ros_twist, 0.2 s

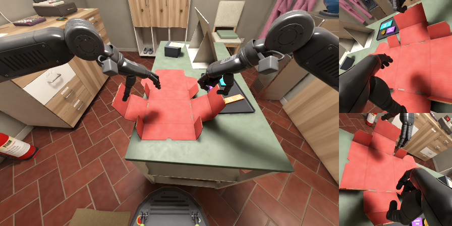R 488 -154 161, 1 -4 -100, 46 89 -3, 16, tips 17 25 106, 17 68 107, 6 43 74, -10 40 66, -21 39 59. L 502 107 144, -2 3 -100, -56 83 4, 96, tips 15 24 117, 21 -117 117, 4 -116 120, -12 -116 116, -28 -110 98. Base. Head 0 41. Camera 169 1 442, 62 0 -78, 1 -100 0

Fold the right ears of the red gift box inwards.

right_twist: {linear: {x: -0.089, y: 0.036, z: -0.081}, angular: {x: 0.06, y: -0.41, z: 0.52}}
right_gripper: {position: 0.014}
right_thumb: {thumb_x: 0.000, thumb_y: 0.000, thumb_z: 0.000}
right_index: {index_x: 0.000, index_y: 0.000, index_z: 0.000}
right_middle: {middle_x: 0.000, middle_y: 0.000, middle_z: 0.000}
right_ring: {ring_x: 0.000, ring_y: 0.000, ring_z: 0.000}
right_little: {little_x: 0.000, little_y: 0.000, little_z: 0.000}
left_twist: {linear: {x: 0.018, y: -0.187, z: -0.144}, angular: {x: -0.04, y: -0.02, z: 0.21}}
left_gripper: {position: 0.096}
left_thumb: {thumb_x: -0.001, thumb_y: -0.008, thumb_z: 0.007}
left_index: {index_x: 0.000, index_y: 0.041, index_z: 0.023}
left_middle: {middle_x: 0.000, middle_y: 0.040, middle_z: 0.014}
left_ring: {ring_x: 0.000, ring_y: 0.040, ring_z: 0.010}
left_little: {little_x: 0.000, little_y: 0.025, little_z: 0.014}
cmd_vel: {linear: {x: 0.000, y: 0.000}, angular: {z: 0.00}}
head: {pan: 0.00, tilt: 0.00}
